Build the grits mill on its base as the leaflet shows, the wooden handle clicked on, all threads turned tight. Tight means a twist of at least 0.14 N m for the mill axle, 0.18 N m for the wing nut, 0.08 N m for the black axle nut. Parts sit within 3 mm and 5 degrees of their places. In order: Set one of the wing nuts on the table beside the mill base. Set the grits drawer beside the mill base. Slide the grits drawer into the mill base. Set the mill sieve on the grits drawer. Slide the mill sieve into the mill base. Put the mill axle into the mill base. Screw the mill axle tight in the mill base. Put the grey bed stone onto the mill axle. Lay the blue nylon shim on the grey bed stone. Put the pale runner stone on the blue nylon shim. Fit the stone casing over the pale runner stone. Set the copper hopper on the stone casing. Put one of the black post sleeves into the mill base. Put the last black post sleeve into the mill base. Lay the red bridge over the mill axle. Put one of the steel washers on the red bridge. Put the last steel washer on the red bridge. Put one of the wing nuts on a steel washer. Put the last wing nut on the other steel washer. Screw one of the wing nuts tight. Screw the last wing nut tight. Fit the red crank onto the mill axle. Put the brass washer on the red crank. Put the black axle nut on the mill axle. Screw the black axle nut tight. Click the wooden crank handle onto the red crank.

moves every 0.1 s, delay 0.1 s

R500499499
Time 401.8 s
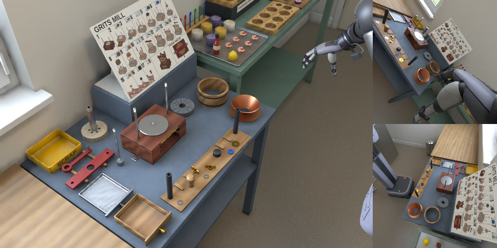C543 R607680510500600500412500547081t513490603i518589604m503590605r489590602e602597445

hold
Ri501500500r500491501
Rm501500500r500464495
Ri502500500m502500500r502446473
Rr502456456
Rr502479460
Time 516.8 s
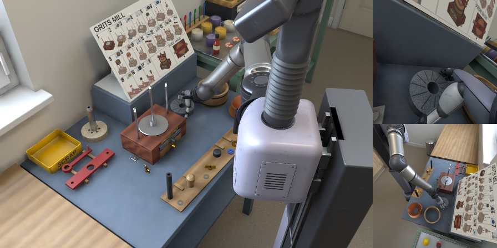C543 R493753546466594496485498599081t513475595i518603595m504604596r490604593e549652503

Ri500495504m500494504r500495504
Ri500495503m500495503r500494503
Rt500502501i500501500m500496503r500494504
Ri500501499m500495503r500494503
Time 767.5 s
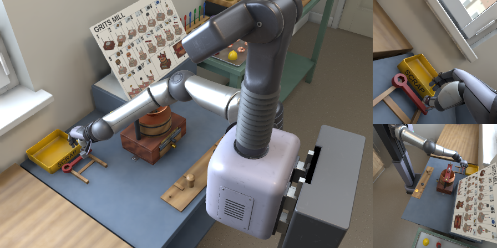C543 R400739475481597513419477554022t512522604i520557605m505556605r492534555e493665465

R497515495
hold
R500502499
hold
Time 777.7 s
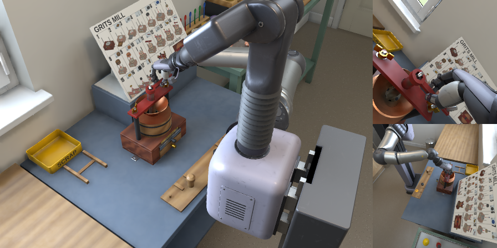C543 R472695512485598510420482558009t512528604i520549605m505549605r491537547e571654479

Rt500499500i500501500m500501500
Rt500498500i500502500m500502500
Rt500497500i500503500m500503500
Rt500496500i500504500m500504500
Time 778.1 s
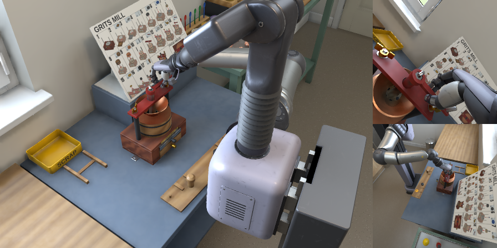C543 R472696512485598510420482558013t512526604i519551605m505551606r491537547e571654479

Rt501496500i500505500m500505500r500499504
Ri500503500
Rt501499500r500499504
Rr500499504
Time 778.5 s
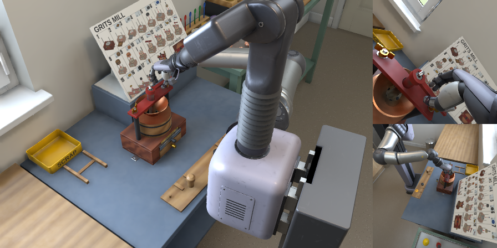C543 R472696512485598510420482558022t512522604i519556605m505556606r491536550e571654479

Rr500499504
Ri500501500
Rr501499502
hold
hold
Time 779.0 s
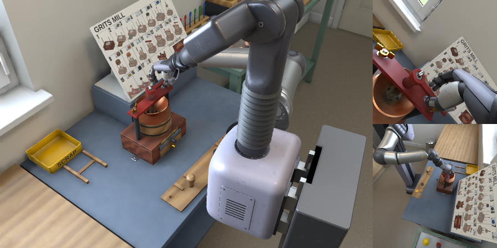C543 R472696512485598510420482558023t512522604i519557605m505557606r492534555e571654479

Rr500500501
R499498499
R500492498
R500485499
R500480499
R500479499
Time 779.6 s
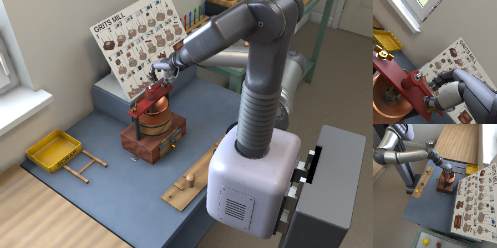C543 R472693512485598510420482558023t512522604i519557605m505557606r492534556e571654479

hold
R499491498
hold
R499498499
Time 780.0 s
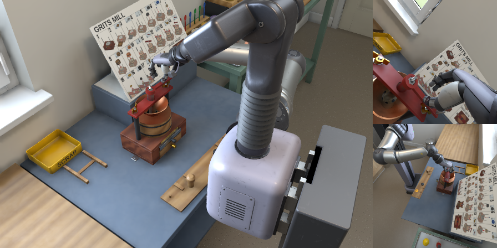C543 R472689512485598510420482558023t512522604i519557605m505557606r492534556e571654479

hold
hold
hold
hold
R499500499
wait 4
Rt500497501i500505501m500497498
Rt500487502i499515502m499486488
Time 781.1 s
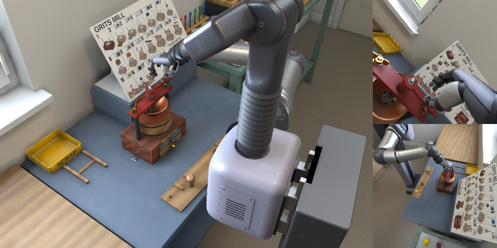C543 R472689512485598510420482558023t512522604i519557605m505557606r492534556e571654479

Rt500476501i497525501m500480473
Rt500473498i494526498m501484463
Rt501479497m501494470
Rt500489497i496508497m500499486
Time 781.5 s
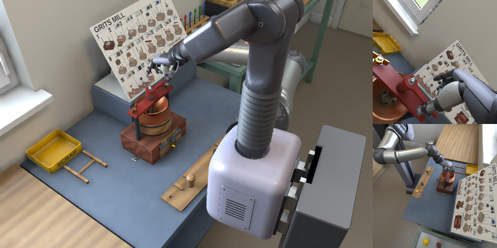C543 R472689512485598510420482558050t512497605i515584606m505536573r492534556e571654479

Rm500500495
Rm500500498
Rt500499500
hold
Rm500500499
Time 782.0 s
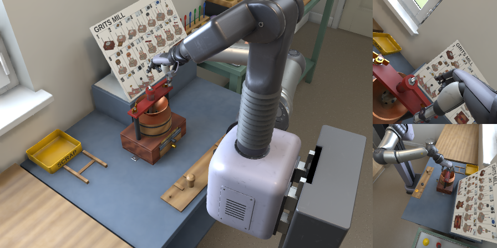C543 R472689512485598510420482558059t512490603i513586605m505536563r492534556e571654479

hold
R501499499t500504501i500496500
R505499497500498500500t500509500i499490494e505500498
R512500495499494499500t500511496i500489491
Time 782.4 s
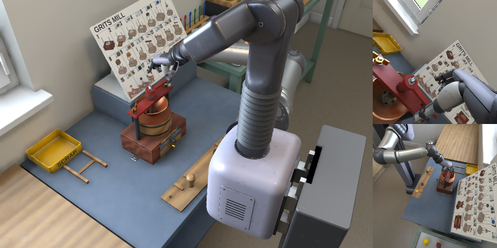C543 R472689512485598510420482558056t513491604i513582606m505536562r492534556e571654479

R523502492499489499500t500513490i500492488
R532504490498484498500t500512487i501492489
R543509487497478498500t500512490i500497494
R551516485496472497500t500504495i500497497
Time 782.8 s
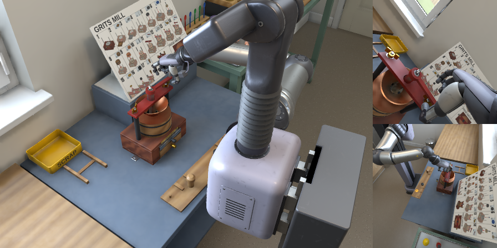C543 R479690509485599507414484548032t513508594i513569593m505536562r492534556e576656476

R558529484495467496500t500503498i500497499
R561541485495462495500t500502499i500498499
R561554486495460495500t501508499i501494499m500500499r500500498
R558562487495459495500t500503500i500497500m501500500r500500499e511516484
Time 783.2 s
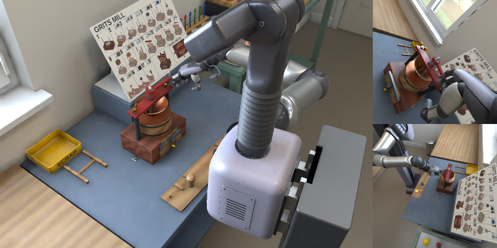C543 R497699505489599497402489516026t513513590i513566591m505536562r492534556e587664466

R557567487496460495500t501507499i501493499m500500498r500500498e505514490
R556568487497462494500t500497500i500502500m500500501r500500501e502511494
R558567486498465494500e501509496
R559565485498468494500i499504501e501507496
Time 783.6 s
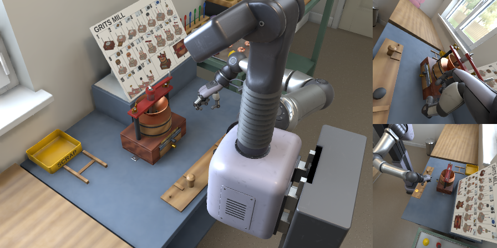C543 R516720501497599490403494475020t514517590i514562591m505536562r492534555e590668462

R557560485499472495500
R554555486499476496500
R546547488500480496500
R537541490500484497500
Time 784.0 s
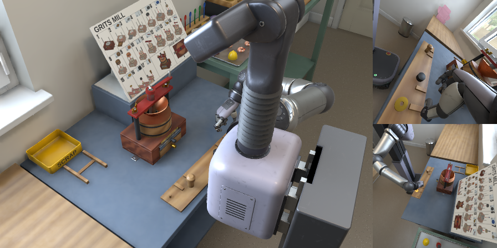C543 R534739496505599488415498447025t513514590i513565591m505536563r492534555e591670460

R525533493500489497500
R514526496e495508501
R506517498e496507501
hold
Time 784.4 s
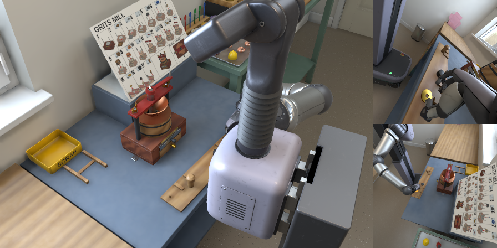C543 R542749494509599489422500438025t513514590i513565591m505536563r492534555e590672461

hold
hold
hold
R499505500
R498510500500499500500
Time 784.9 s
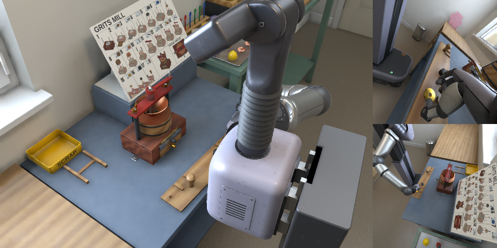C543 R543751494509599489422500438025t513514590i513565591m505536563r492534555e589673461

R498513500
R498513500
R499509500
hold
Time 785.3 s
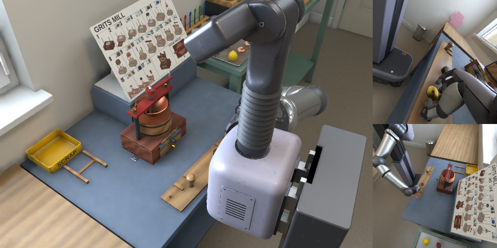C543 R542755495509599489422500437025t513514590i513565591m505536563r492534555e587674462

hold
Rt500503500i500496500
Rt501504500i501495500
hold
